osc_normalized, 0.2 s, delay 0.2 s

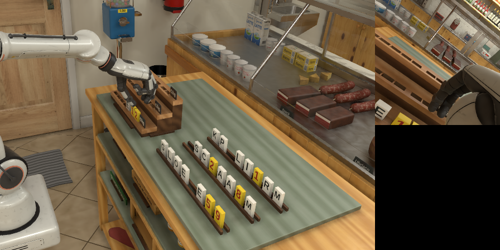R 538 150 139, 21 1 -98, 98 1 21, 24, tips 21 44 176, 34 89 178, 9 90 178, -14 57 94, -30 56 85. Base. Camera 86 -1033 784, 42 75 -51, 89 -45 6

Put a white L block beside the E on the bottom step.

[0.012, -0.309, -0.017, -0.001, -0.006, 0.008, 0.64, 0.000, 0.000, 0.000, 0.000, 0.000, 0.000, 0.000, 0.000, 0.000, 0.000, 0.000, 0.000, 0.000, 0.000, 0.000, 0.000, 0.000, 0.000]
